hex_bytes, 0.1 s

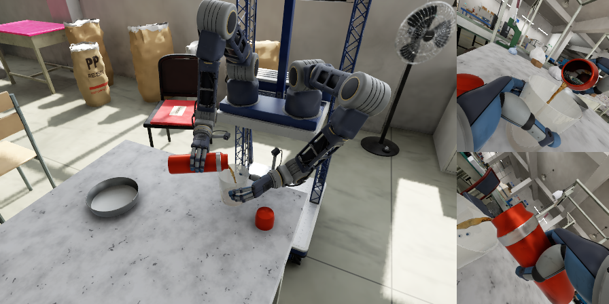R -90 546 689, -10 78 -61, 0 -62 -79, 40, tips 12 11 103, 17 64 105, 4 63 106, -11 67 102. L 22 613 690, -94 17 29, 30 0 95, 81, tips 13 18 99, 18 -88 104, 3 -83 105, -10 -81 102. Camera 690, 0 57 82, 100 1 0

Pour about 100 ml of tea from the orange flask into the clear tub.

8057F381380D869852B1680080080080280780C800800800800800800800800800800800800000800800800800800800800800800800800800
